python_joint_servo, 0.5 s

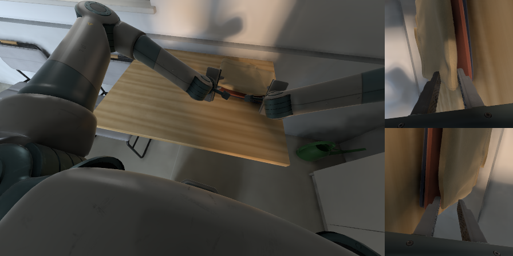R joints 105 30 -129 129 -155 86 32, 662 -185 64, 84 -14 -53, 53 -3 85, 36. L joints 95 28 -116 125 -162 74 22, 669 46 63, 83 -21 -52, -52 3 -85, 36. Torso joints 592. Base. Camera 121 20 501, 49 15 -86, 30 -95 0
right.servo_j([1.832, 0.531, -2.244, 2.254, -2.700, 1.494, 0.556])
right.gripper.move(0.036)
left.servo_j([1.666, 0.481, -2.023, 2.181, -2.830, 1.295, 0.378])
left.gripper.move(0.036)
torso.move(0.592)
base.move(0.000, 0.000, 0.000)

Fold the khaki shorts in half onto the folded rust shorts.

right.servo_j([1.844, 0.535, -2.237, 2.345, -2.684, 1.569, 0.584])
left.servo_j([1.674, 0.487, -2.005, 2.269, -2.805, 1.367, 0.393])
